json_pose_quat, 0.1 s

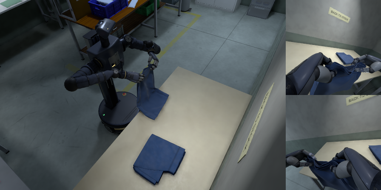R 457 -46 1103, 6 79 -60, 99 2 12, 1, tips 14 44 122, 19 60 126, 3 58 125, -12 53 122, -27 55 109. L 458 62 1095, 7 -84 -53, -99 -1 -12, 0, tips 16 -44 122, 20 -60 126, 4 -58 125, -12 -53 122, -28 -54 109. Base. Camera 1153 -858 2147, -42 48 -77, 80 59 -7
{"right": {"position": [0.457, -0.046, 1.103], "rotation": [0.277, -0.608, -0.658, -0.348], "gripper": 0.001, "thumb": [0.014, 0.044, 0.122], "index": [0.019, 0.060, 0.126], "middle": [0.003, 0.058, 0.125], "ring": [-0.012, 0.053, 0.122], "little": [-0.027, 0.055, 0.109]}, "left": {"position": [0.458, 0.062, 1.095], "rotation": [0.302, 0.603, -0.634, 0.379], "gripper": 0.000, "thumb": [0.016, -0.044, 0.122], "index": [0.020, -0.060, 0.126], "middle": [0.004, -0.058, 0.125], "ring": [-0.012, -0.053, 0.122], "little": [-0.028, -0.054, 0.109]}, "base": [0.000, 0.000, 0.000]}

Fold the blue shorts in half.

{"right": {"position": [0.471, -0.045, 1.095], "rotation": [0.295, -0.602, -0.655, -0.347], "thumb": [0.019, 0.067, 0.109], "index": [0.020, 0.041, 0.118], "middle": [0.004, 0.050, 0.121], "ring": [-0.012, 0.052, 0.122]}, "left": {"position": [0.471, 0.063, 1.091], "rotation": [0.298, 0.615, -0.630, 0.370], "thumb": [0.019, -0.069, 0.109], "index": [0.020, -0.041, 0.118], "middle": [0.004, -0.049, 0.121], "little": [-0.028, -0.055, 0.109]}}
